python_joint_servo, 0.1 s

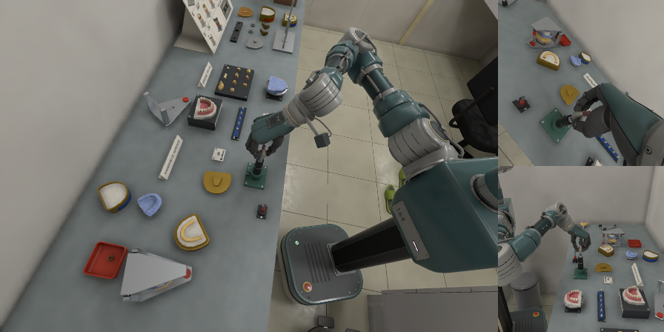R joints 109 83 -92 136 74 -77 54, 423 -243 151, 0 0 -100, 100 1 0, 14, tips 15 30 125, 24 58 125, 7 59 125, -10 43 56, -22 42 51. Torso joints 628. Base. Camera 565 93 693, -16 -47 -87, -98 14 10
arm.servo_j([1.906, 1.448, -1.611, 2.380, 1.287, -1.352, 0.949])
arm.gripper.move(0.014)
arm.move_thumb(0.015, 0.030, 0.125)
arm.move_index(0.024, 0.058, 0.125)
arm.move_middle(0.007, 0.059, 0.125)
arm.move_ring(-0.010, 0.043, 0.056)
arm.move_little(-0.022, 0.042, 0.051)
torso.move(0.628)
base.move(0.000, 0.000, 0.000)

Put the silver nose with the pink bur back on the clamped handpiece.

arm.servo_j([1.902, 1.450, -1.613, 2.384, 1.281, -1.354, 0.959])
arm.gripper.move(0.000)
arm.move_thumb(0.016, 0.045, 0.120)
arm.move_index(0.022, 0.052, 0.122)
arm.move_middle(0.006, 0.051, 0.122)
arm.move_ring(-0.010, 0.042, 0.056)
arm.move_little(-0.021, 0.041, 0.052)
